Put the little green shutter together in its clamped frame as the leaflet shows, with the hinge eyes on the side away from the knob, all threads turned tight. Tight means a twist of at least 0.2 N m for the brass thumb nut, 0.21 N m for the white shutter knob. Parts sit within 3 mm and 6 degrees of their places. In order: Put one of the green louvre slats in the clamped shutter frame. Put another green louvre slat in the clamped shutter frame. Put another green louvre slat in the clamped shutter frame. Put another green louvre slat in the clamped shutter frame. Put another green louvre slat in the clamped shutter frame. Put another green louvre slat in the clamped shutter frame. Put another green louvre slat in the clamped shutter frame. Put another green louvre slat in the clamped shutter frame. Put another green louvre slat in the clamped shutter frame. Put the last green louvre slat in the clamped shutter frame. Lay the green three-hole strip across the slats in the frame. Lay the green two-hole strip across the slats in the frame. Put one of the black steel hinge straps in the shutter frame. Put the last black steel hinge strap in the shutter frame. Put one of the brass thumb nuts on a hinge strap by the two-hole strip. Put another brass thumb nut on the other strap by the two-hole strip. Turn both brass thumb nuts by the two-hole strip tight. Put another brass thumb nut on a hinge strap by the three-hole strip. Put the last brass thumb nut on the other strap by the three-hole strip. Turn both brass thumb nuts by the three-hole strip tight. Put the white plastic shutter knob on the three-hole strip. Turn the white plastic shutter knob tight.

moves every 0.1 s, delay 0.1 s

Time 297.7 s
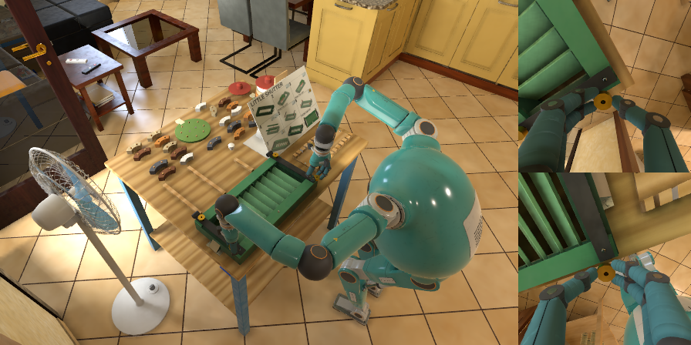C547 R557754481500600500586500551017t500483645i512517646m488516646e594689545 L474753399500600500524500403017t500517645i512484646m488482646e534696355

L500500500
hold
hold
R498501503 L504501501
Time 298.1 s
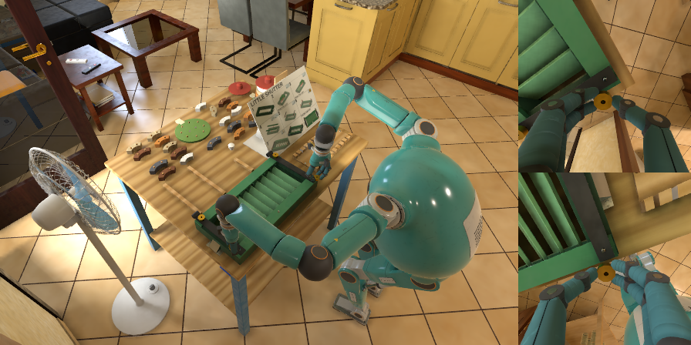C547 R557754481500600500586500551017t500483645i512517646m488516646e594689545 L474753399500600500524500403017t500517645i512484646m488482646e535697355

R495502507 L508502502
R493503510 L511504502
R492505512 L513506502
R493506509t500508497i500497500 L510506501
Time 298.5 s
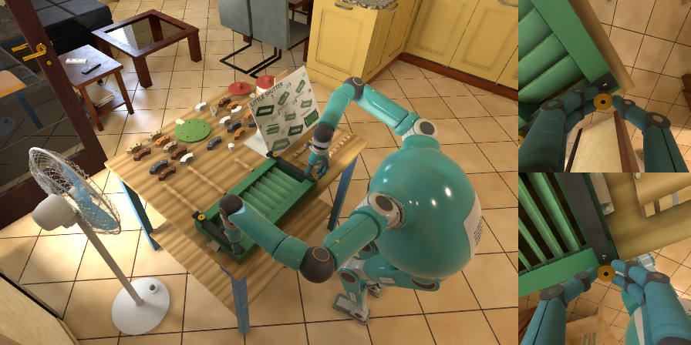C547 R555754483500600500586500551017t500483645i512517646m488516646e595690546 L477754400499600500524500403017t500517645i512484646m488482646e536697353

R496505505 L505505501
R499504501 L501505500500500499500
R500504500 L500504500
R500503500t500507497m500494498 L500503500
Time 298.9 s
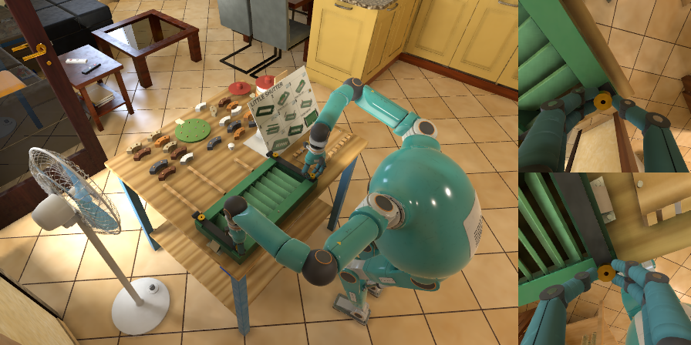C547 R553757486500600500586500551017t500483645i512517647m488517646e595692548 L480756400500600500524500403017t500518645i512484646m488482646e537697352

R500502500i500497499
Rt500506497i500498499 Lt500488495m500507498
hold
Rt500508497i500497499m500493498
Rt500511496i500494498m500491497
Rt500513495i500493498m500490496 Lt500487494i500509497m500509497
hold
Lt500486494
Lt500485494i500510497m500510497
R500501500499504500500 L500501500500504500500t500484493i500511496m500511497
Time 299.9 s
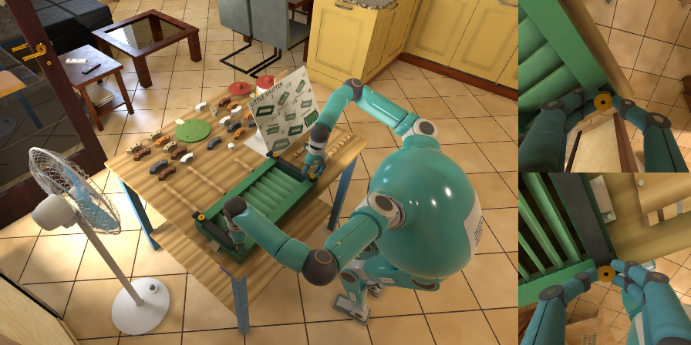C547 R553758486500600500586500551016t500483645i512517646m488516645e595693547 L480757400500600500523500403017t500517645i512484646m488482646e537697352

R500501500499522500500e502493499 L500501500500522500500
R500501501500541500500 L499501500500541500500
R499501501500550500500 L499501500501550500500
R500501501499552500500e503490498 L499502501501552500500
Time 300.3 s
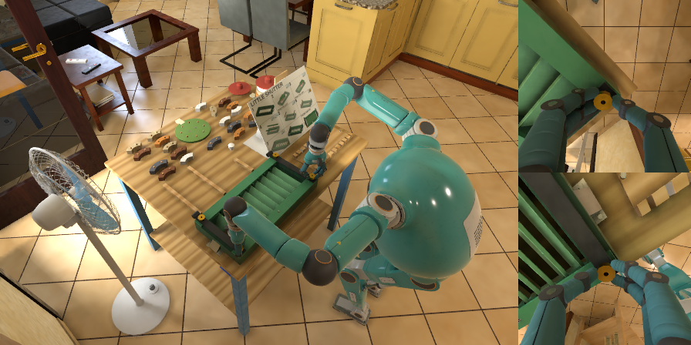C547 R553758486500600500598500521016t500483645i512517646m488516645e595690547 L480757400500600500492500400017t500517645i512484646m488483646e537697352

R500501502499553500500 L499501501500553500500
R500501502500553500500e503489497 L499501501500553500500
R500501502500552500500 L499502501500553500500
R500501502500552500500e504488497 L499501501500552500500
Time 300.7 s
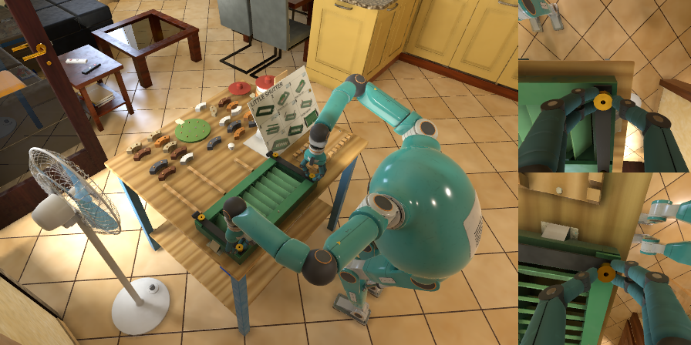C547 R553758487500600500584500446016t500483645i512517646m488516645e596686546 L479757400500600500424500435017t500517645i512484646m488483646e537697352

R501501502499553500500 L500501501500552500500t500485494i500510497m500510497
R501501502500553500500e504487495 L500501502500553500500
R501501501500552500500 L500502502500553500500
R501501501500552500500e503486492 L500502501500552500500
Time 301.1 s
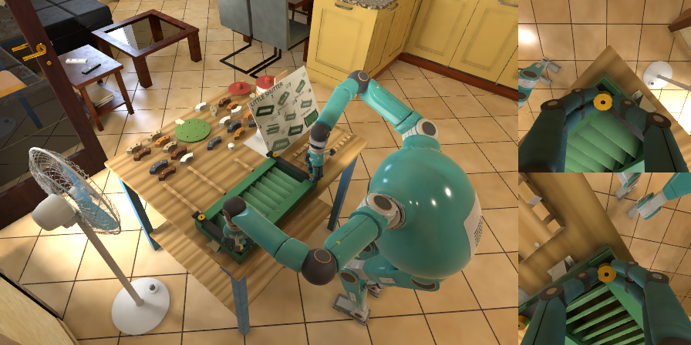C547 R554758487500600500521500402016t500484644i512517646m488517645e598681545 L479757401500600500400500508017t500517645i512484646m488482646e537697352

R501501501500552500500 L500501501500552500500
R501501501500552500500i500492498m500489497e504485491 L501502501500553500500
R501502501500553500500 L501502501501553500500
R501502500500553500500e504486490 L501501501501552499500t500486495
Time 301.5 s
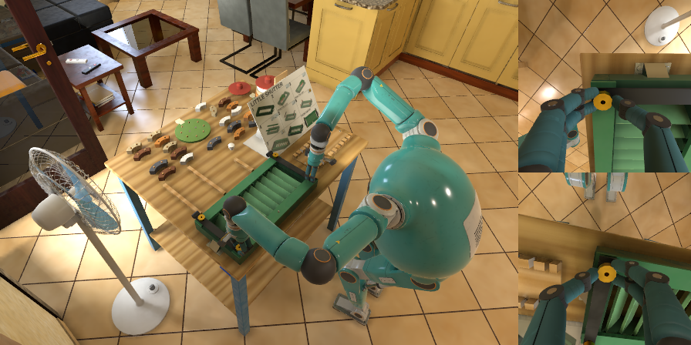C547 R554758487499600500447500415016t500484644i512517646m488517645e600675541 L479757401500600500435500576017t500517644i512484646m488482646e536697353

R501501500500552500500e502493495 L501501501500552499500
R501501500500552500500t500510496 L501501501500553500500
R501500500499552499500e499501500 L501500500501553500500
R501500500500552499500e498504502 L501500500501552500500t500488495i500509497m500509497
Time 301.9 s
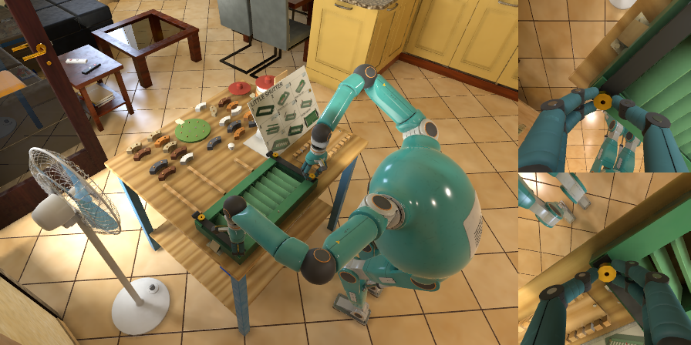C547 R555758486499600500402499478016t500484644i512517646m488517646e601671538 L480757401500600500508500600017t500517645i512484646m488482646e536697353

R501500500500552500500t500509497i500493498m500490497 L501500500501552500500i500508497m500508497
R501500500500553500500m500491497e500499499 L501499500501552500500t500489495
R500499500500553500500t500508497e500500500 L501499499500553500500t500489496i500507498
R500499500500552500500t500507497i500494498m500492497e499503502 L501499500500553500500m500508498
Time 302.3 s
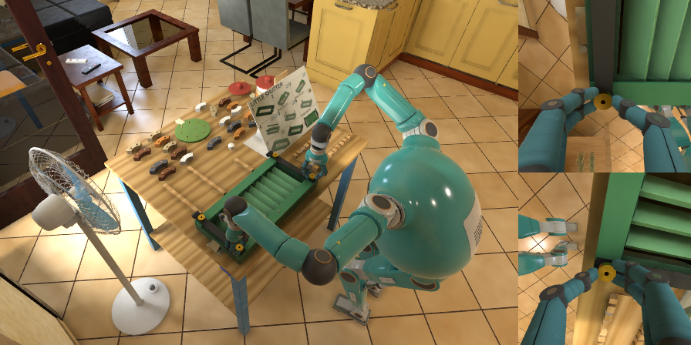C547 R555757486500600500415499553016t500484645i512518647m488517646e600671538 L480757401500600500576500565017t500517645i512484646m488482646e537697352

R500499500500552500500i500495498 L500498499501552500500t500488495i500508497
R500498500499552499500t500507498i500496498m500494498e500499499 L500498499501552500500
R500498500499552500500 L500498499500552500500
R500499500500549500500t500508497i500495498m500493498 L500498500500549500500
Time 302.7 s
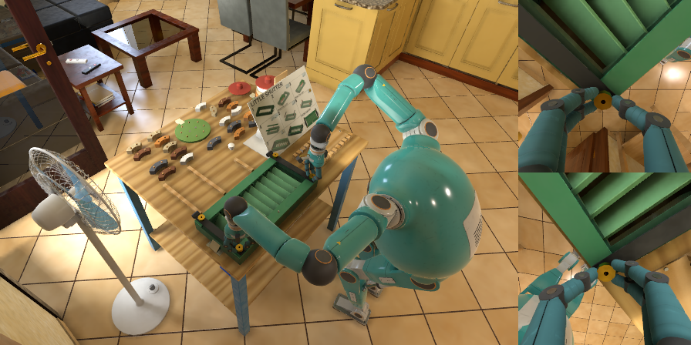C547 R554757486500600500478500597017t500483645i512517646m488516646e600671538 L480757401500600500600500492017t500517645i512484646m488482647e537697352

R501499500500531500500 L500498500501531500500t500489496i500507498
R501498500500511500500 L500498500501511500500
R501498500 Lt500490496m500507498
hold
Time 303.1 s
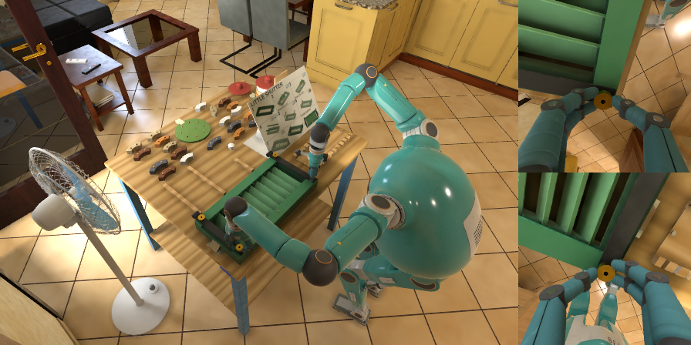C547 R554757486500600500524500597017t500483645i512517646m488516646e601669536 L480757401500600501585500448018t500518645i512484646m488482647e537697352

R501500500500500500500 L501499500t500491497i500506498m500506498
hold
hold
hold
R500500500500500500500
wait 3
Rt500507497i500497499m500495498
R501499500500499500500t500503499i500498500m500497499 L500499500t500496498i500503499m500503499
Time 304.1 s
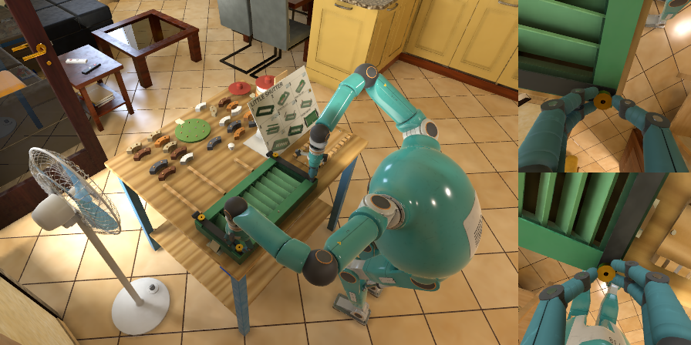C547 R554758486500600500525500597017t500483645i512517646m488516646e600669536 L480757401500600501585500448018t500518645i512483646m488482647e537697352

R501498500500495500500t500499500i500501500m500500501 L500499501499496500500t500501500i500499500m500499500
R501499501500476500500t500498500i500501500m500501500 L500499501499477500500t500502500i500498500m500498500
R501500501500457500500t500497500i500503500m500503500 L500500501500456500500t500502500i500497500m500497500
R500500501500449500500t500497500i500503500m500504500e497513510 L500500500500447500500t500503500i500496500m500497500
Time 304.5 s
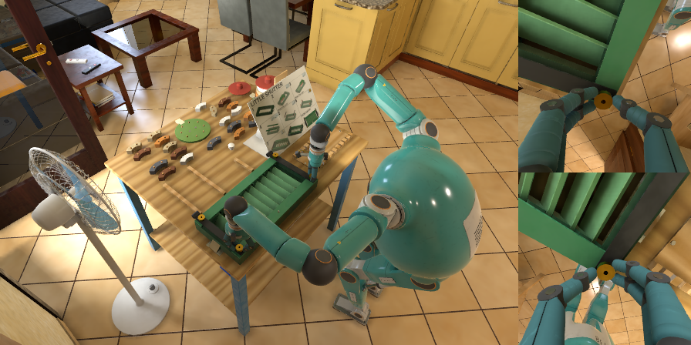C547 R554757486500600500501500600021t500480645i512519646m488517646e600671537 L480757401500600500595500470021t500519645i512482647m488480647e537697352

R500500501500447500500m500503500 L499500500499445500500t500503500
R500500501500446500500i500501500 L499500500499445500500i500497500
R500500501500446500500t500499500i500501500m500501500e497512508 L500500501500445500500
R500500501500447501500t500499500m500501500 L500500501500445500500t500501500
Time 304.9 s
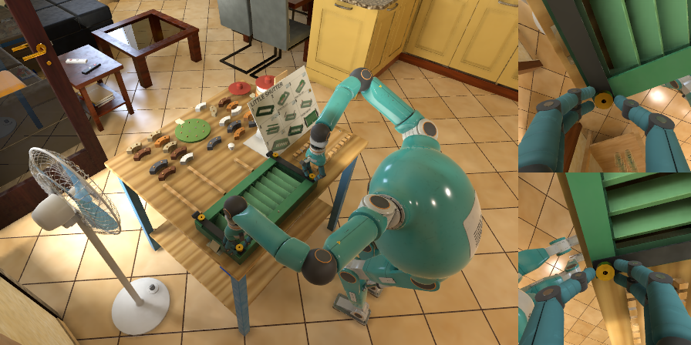C547 R554757486501600500429500570026t500478645i512521647m488521646e599677542 L480757401500600500587500549027t500522645i512478647m488478647e537697352

R501500500500447501500t500499500m500501500 L500500500499445500500
R501500500501447500500t500499500m500501500e497512506 L499501500499445500500
R500500500501446500500 L499500501500445501500
R500500500500446500500e497511504 L499500500500445501500
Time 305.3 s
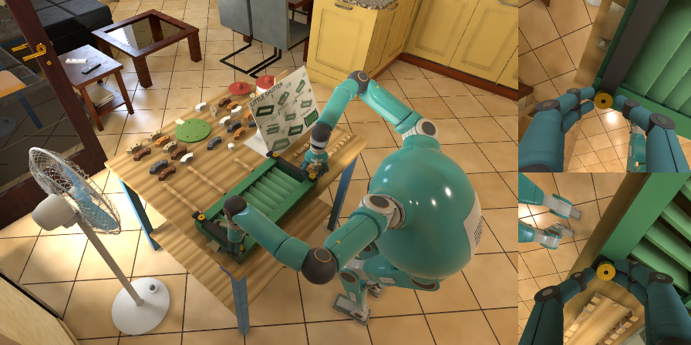C547 R554757487500600500400500498028t500477645i512522647m488522646e598682545 L480757401500600500523500597029t500523645i512478647m488477647e537697353

R500500501500447500500 L500500500499445500500
R499500501501447500500 L500500500499445500500
R500500501501446500500e497510502 L499500500500445500500
R499500500500446500500 L499500499500445500500
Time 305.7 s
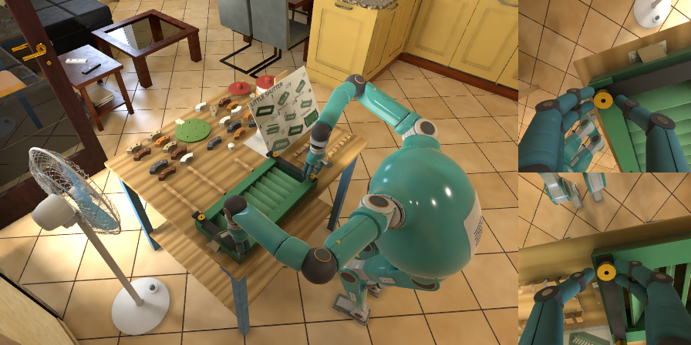C547 R554757487500600500432500427028t500477645i512522647m488522646e596688547 L480757401500600500444500583029t500523645i512478647m488477647e537697353

R499500500500447500500 L500500499500445500500
R499500500500447500500e498509502 L500500500499445500500
R499500500501447500500 L499500500499445500500
R500500500501446500500 L500500499500445500500
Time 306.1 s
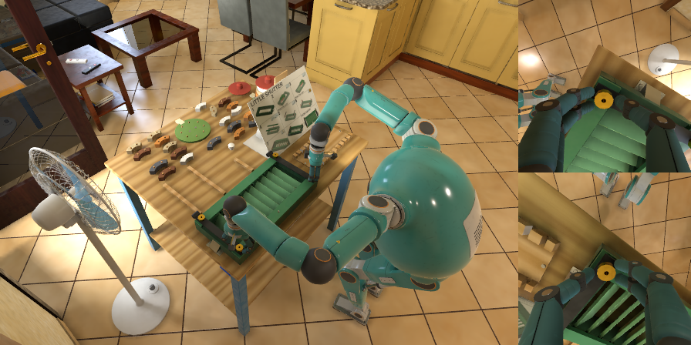C547 R554757487500600500506500400028t500477645i512522647m488522646e595692549 L479757401500600500401500515029t500523645i512478647m488477647e537697353

R500500500500446500500e498510502 L500500499500445500500
R499500500500447500500 L500500499499445500500
R499500499500447500500e498506500 L500500500499445500500
R500500499500446500500 L501500499500445500500
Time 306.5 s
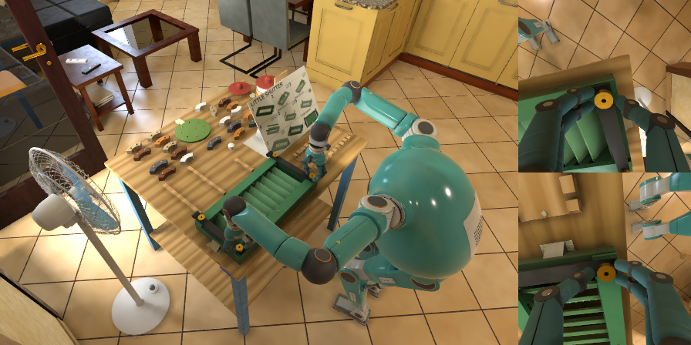C547 R554757487500600500576500435028t500477645i512522647m488522646e594697549 L479757401500600500422500438029t500523645i512478647m488477647e537697353

R500500499501446501500 L501500499500445500500
R500501499501447501500e498508500 L501500500499445500500
R500501499500447500500t500504500i500496500m500496500 L500500501499445500500t500496500i500504500m500505500
R500500500500446500500t500505500i500495500m500495500e498507500 L501501500500445500500t500495500i500505500m500506500
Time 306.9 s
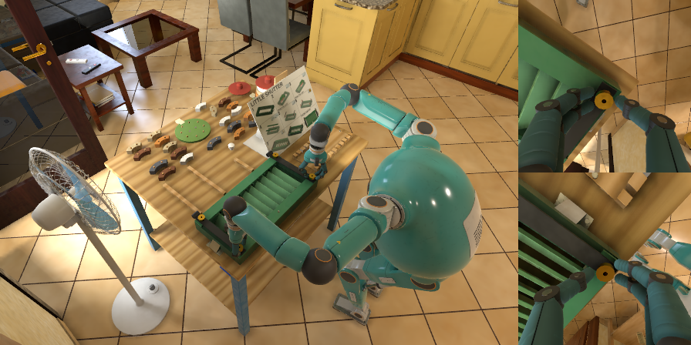C547 R554757486500600500600500509028t500477645i512522647m488522646e594700549 L480757401500600500493500400029t500523645i512478647m488477647e537697352

R500500500500451500500t500505500 L501500500500449500500t500495500i500505500
R500500499500473500500t500506498i500496499m500496499 L501500500500472500500t500497499i500501499m500502499
R500501500500499500500t500512495i500491497m500491497 L500501500500499500500t500491496i500506498m500507497
R500500501500526500500t500512495 L499500500500526500500t500487494i500509496m500510495
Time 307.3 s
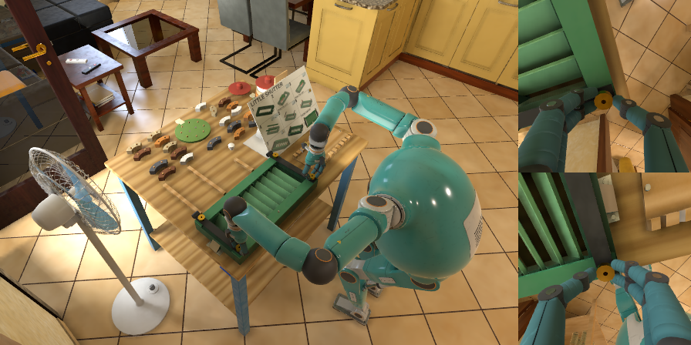C547 R554757486500600499581500558019t500482645i512517646m488518646e593703549 L480757401500600500546500411020t500519645i512482646m488482647e537696352

R500500501500545500500t500510496i500493497e502493500 L499500500500545500500t500494498i500504499m500505498
R500500501500553500500t500509497i500494498m500493498 L499500500501553500500t500492497i500505498m500506498
R500500501500554500500e502490499 L499499501501554500500t500489495i500507497m500509497
R500500501500555500500t500511496i500493498m500492497 L499500501500554500500t500486494i500509496m500511496
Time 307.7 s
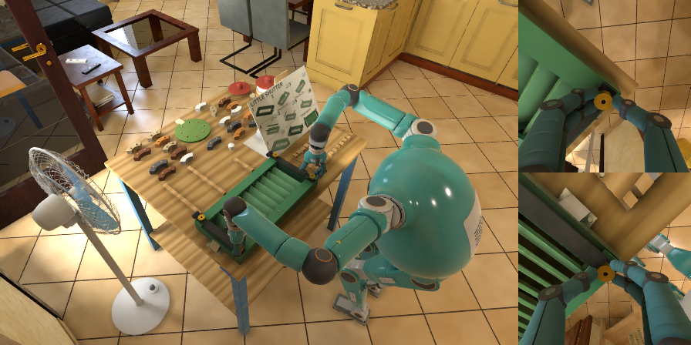C547 R554758486500600500600500497017t500482645i512515646m488517646e593701549 L480757400501600500482500402017t500518645i512484645m488483646e537696352

R501500501500555500500t500512495i500492497m500490496 L499499501500555500500t500484493i500510496m500512495
R501500501499555500500t500513495i500491497e502491499 L499499501501555500500t500483492i500512496m500513495
R501500501499555500500t500512496m500491497 L500499501501555500500t500481491i500514495m500515494
R501500501500554500500e503490500 L500499501500555500500t500481492
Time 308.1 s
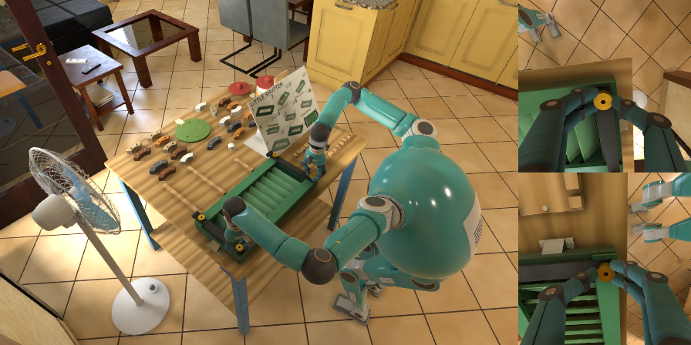C547 R554757487500600500566500425016t500483645i512515646m488516646e594697549 L479757400500600500416500446016t500517644i512484645m488484645e537697353

R501500501500554500500 L500499502500554500500
R501500500499555500500e502489497 L500499502501554500500
R501500500499555500500t500510496i500492497m500491497 L501499501501555500500
R500500500500554500500t500509497i500493498m500492498 L501499501500555500500t500483493i500513495m500514495
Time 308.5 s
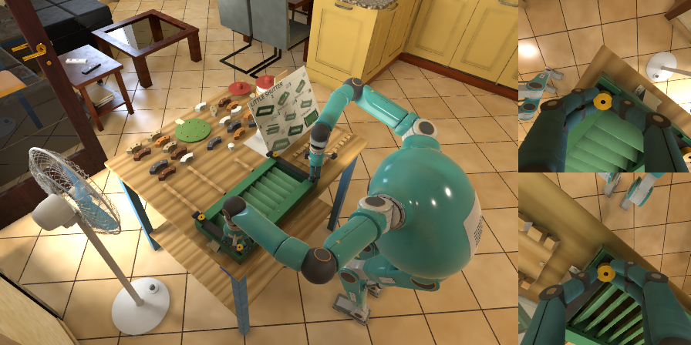C547 R554757487499600500490500400016t500483645i512516646m488517646e595693549 L479757401500600500403500524015t500516644i512484645m488484645e537697353

R500500500500554500500t500508497i500494498e502488496 L501500501500555500500
R500500500499555500500m500493498 L501500501501555500500t500485494i500511496m500512496
R500501500499555500500t500507497i500494498 L501500501501554500500
R500501500500555500500i500495499m500494498e503488496 L501500501500554500500t500486494i500510496m500511496
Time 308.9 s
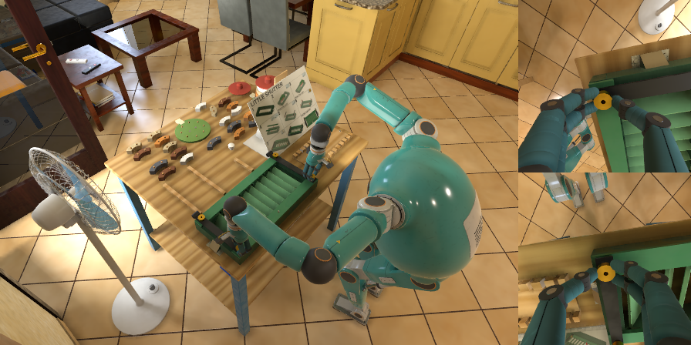C547 R554757486500600500421500439017t500483645i512516646m488517646e596688547 L479757401500600500451499587016t500517644i512484645m488484646e537696353

R500501500500555500500t500506498m500495498 L501500500500555500500
R500500500500554500500t500507498i500495498e503487495 L501500500500555500500t500487495
R500500500499554500500m500494498 L501500500500554500500i500510497m500511497
R500501500499555500500e503487494 L501500500500554499500
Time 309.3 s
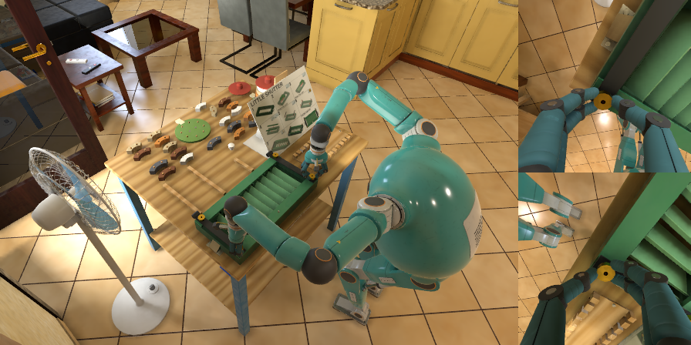C547 R554757486500600501401500516017t500482645i512516646m488517646e597683545 L480757401499600500530500595016t500517644i512484645m488484646e537696352

R500501501500555500500 L501500499500555499500
R500501500500555499500m500495499 L500500499501555500500t500488495i500509496m500510496e500502498
R500501500500554500500t500508497m500494498e504486492 L500500499501554500500t500489496i500508497m500509497
R500501501500554500500 L500500499500554500500t500490496m500508497
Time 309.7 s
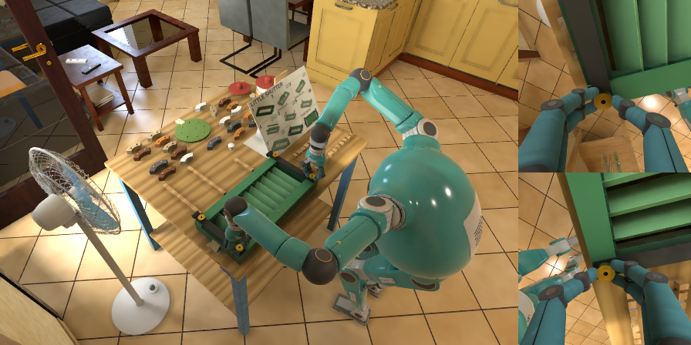C547 R554758486500600500444500583017t500482645i512516646m488516646e598678542 L480757401500600500590500543016t500517645i512484645m488484646e537696352

R500501501500555500500e504485490 L500500499500555500500
R500501501500555500500 L500500500500555500500i500507497
R500501501500551500500t500509497i500494499e504486489 L500500500501551500500
R500501501500532500500t500510496i500494498m500494498 L499500500501532500500
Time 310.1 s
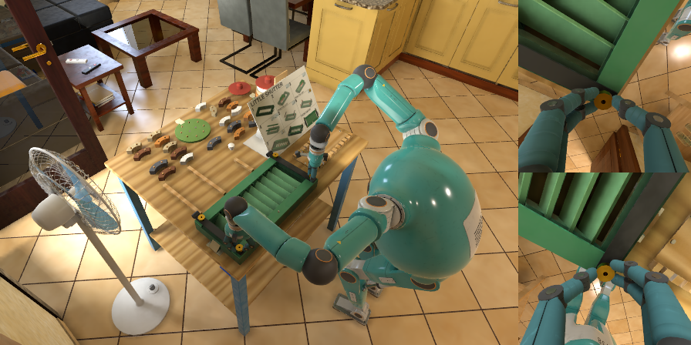C547 R554758486500600500522500598017t500482645i512515646m488516646e600671538 L480757401500600500593500464016t500517645i512484645m488484646e537696352

Rm500493498 Lt500492497i500506498m500506498
Rm500494498 L500500500499502500500t500493498i500504499m500505499
Lm500505498
Lt500492497i500505498
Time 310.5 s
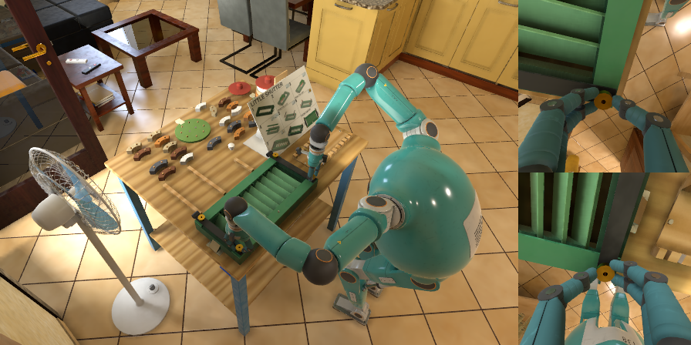C547 R554758486500600500540500592016t500482645i512515646m488516646e601669536 L480757401500600500585500447017t500518645i512484645m488483646e537696352

Rt500507498i500496499m500495499 Lt500494498i500504499m500504499
Rt500502499i500499499m500498499 L500500500500499500500t500498500i500501500m500502500
R501501500500495500500t500499500i500501500m500501500 L500500500500495500500t500501500i500499500m500499500
R501500500500476500500t500498500i500502500m500502500 L500500501500476500500t500502500i500498500m500498500
R501500500500456499500t500497500i500503500m500504500 L500499501500456500500t500503500i500497500m500497500
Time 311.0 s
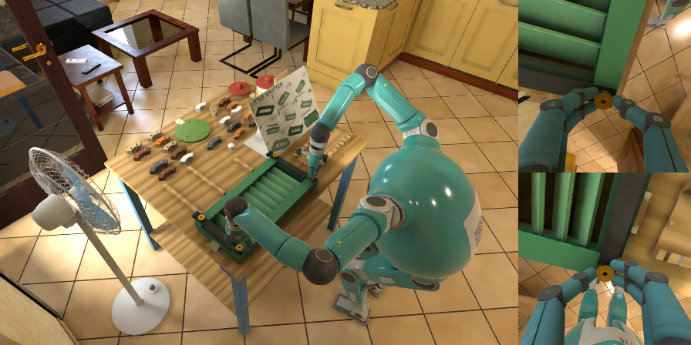C547 R554758486500600500533500594019t500480645i512516646m488516646e601669536 L480757401500600500589500454019t500519645i512483646m488482647e537696352

R500500500500447500500i500503500e496514510 L500499501500447500500t500503500i500497500
R500499500500445500500 L500499501500445500500m500498500
R501499500500445500500 L500500500500445500500m500498500
R500500500500445500500i500502500m500502500e497513508 L500500501500445500500t500501500i500499500
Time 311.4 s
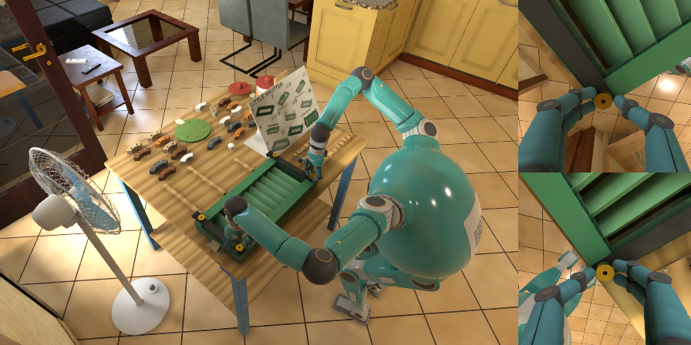C547 R554757486500600500457500590025t500478645i512519646m488520646e599675541 L480757401500600500595500530025t500522645i512480646m488479647e537696352

R500500501500445500500t500499500 L499500501500445500500i500499501
R500500501501445500500i500502500 L499500500499445500500t500501500i500498501m500499500
R501500500500445500500e497512506 L499500500499445500500
R500500500500445500500i500501501m500501501 L499500501500445500500
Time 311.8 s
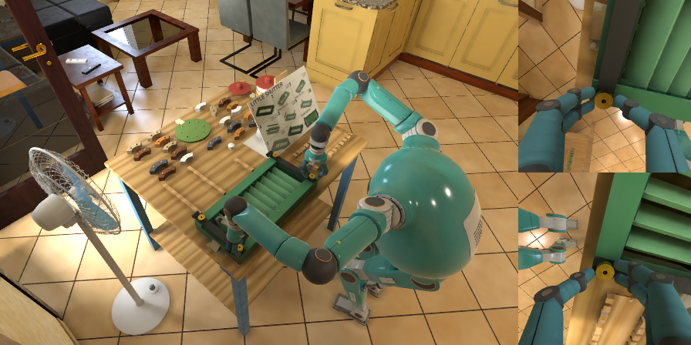C547 R554757486500600501404500529027t500477645i512521646m488521646e597682544 L480757401500600500543500590028t500523645i512478647m488478647e537697352

R500500501500445500500 L500500501500445501500
R500501501500445500500e498511505 L500500500499445500500
R500500501500445500500 L499500499499445500500
R500500500501445500500 L499500500500445500500
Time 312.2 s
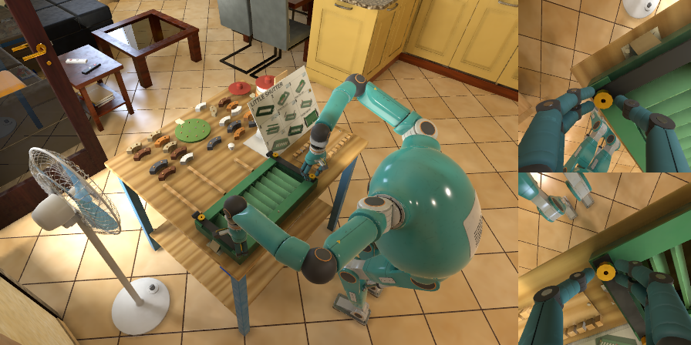C547 R554757487500600500414500450028t500477645i512522647m488523647e597687547 L480757401500600500462500593028t500523645i512478647m488478647e537696353

R499500500500445500500e498511504 L500500500500445500500
R499500500500445500500 L500500499499445500500
R499500500500445501500e498509502 L499500499499445500500
R499500500500445500500 L499500500500445500500
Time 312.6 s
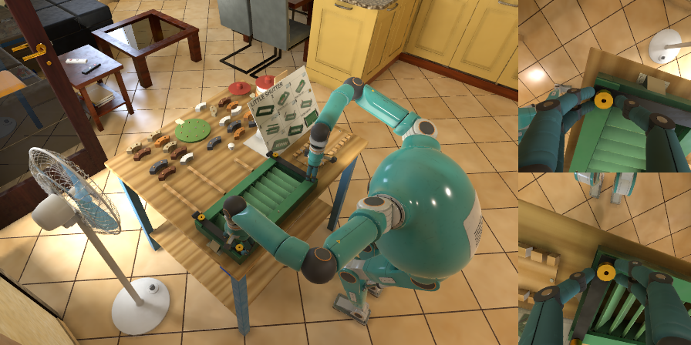C547 R554757487500600500479500402028t500477645i512522647m488523647e595692548 L479757401500600500406500535028t500523645i512478647m488478647e537696353

R500500500501445500500 L500500500500445500500
R499500500501445501500e498508501 L500500499499445500500
R499500500500445500500 L500500499499445500500
R500500499500445500500e498507500 L501500499499445501500
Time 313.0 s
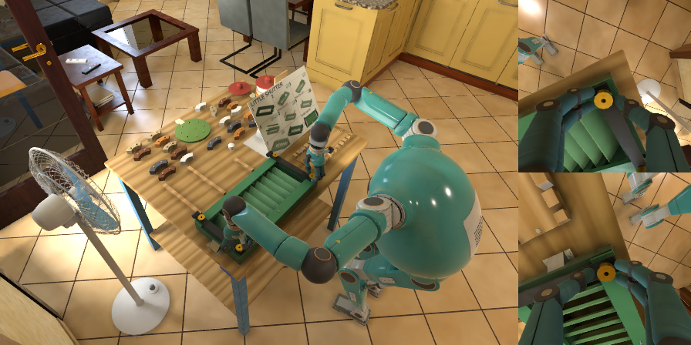C547 R554757487500600500557500418028t500477645i512522647m488523647e595696549 L479757401500600500411500455028t500523645i512478647m488478647e537696353

R500501499501445500500 L501500499500444500500
R500500499501445500500 L501500500500444500500
R499500499500445500500e498507500 L500500500499445500500
R500501500500445500500t500504501i500495500m500495500 L500501500499445500500t500496500i500505500m500505500
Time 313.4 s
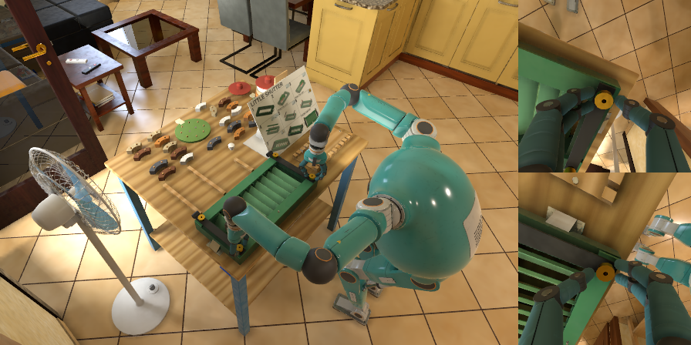C547 R554758486500600500599500486028t500477645i512522647m488523647e593700549 L480757401500600500473500404028t500523645i512478647m488478647e537696353

R500501500500445500500m500494500 L501501500500445500500t500495500
R501501499500449500500t500505500i500495500e499507501 L501501500500450500500t500495500i500505500m500505500
R500500499500471501500t500507497i500494498m500494498 L500500500500472500500t500493498i500505498m500505498
R500500500500499500500t500511496i500491497m500491497 L500500500500498500500t500487495i500509497m500509497
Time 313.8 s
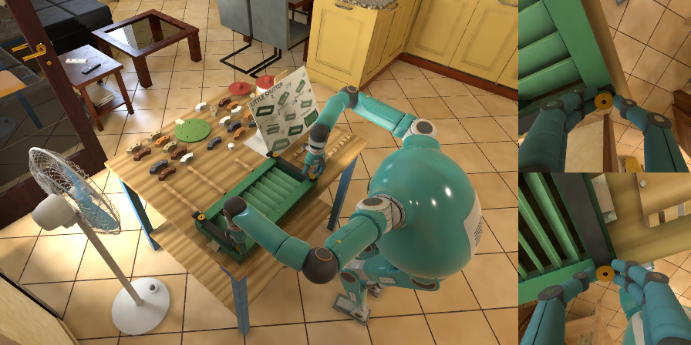C547 R554758486500600500582500558020t500480646i512517647m488518647e593703549 L480757401501600500545500411020t500519646i512482647m488482647e537696352

R500500501500526500500i500493497m500492497 L500499500500526500500t500489495
R500499501500545500500t500509497i500494498e501494500 L499499500500545500500t500489496i500509497
R500499501500553500500 L499499500501553500500t500491497i500507498m500506498
R500499501500554500500t500508497i500495499m500493498e502490499 L499499501501554500500t500493498i500505499m500504499
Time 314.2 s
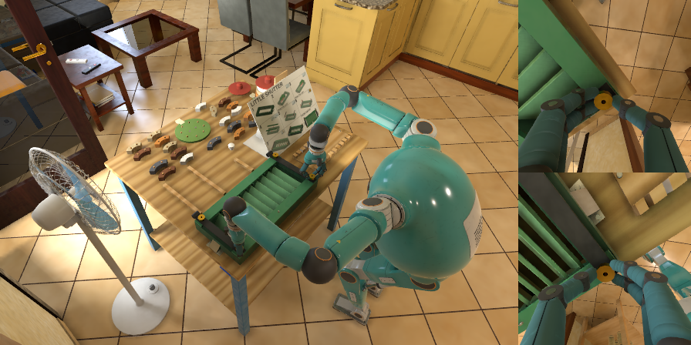C547 R554758486500600500599500517017t500482645i512515646m488517647e593702549 L480757400501600500503500400017t500518645i512484646m488484646e537696353

R500500501500555500500 L499499501500555500500
R500499501499555500500t500507498i500496499m500494498 L499499501500555500500t500492497i500506498m500505498
R500500501499555500500e503492501 L499500501501555500500
R500500501500555500500t500506498 L500500501501554500500
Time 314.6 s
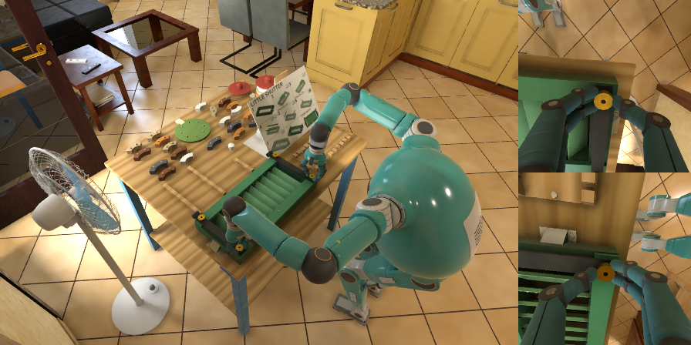C547 R554758487500600499580500440018t500482645i512516647m488517647e594699549 L479757400501600500429500430017t500518645i512483647m488484646e537696353

R501499501500554500500t500505498m500495498e502489498 L500499501501554500500t500493498i500505498m500504499
R501500501500554500500t500504499i500497499m500496499 L500500501500555500500
R501500500499555500500e502490498 L500500501500555500500t500494498
R500500500499555500500t500503499 L500500501500555500500
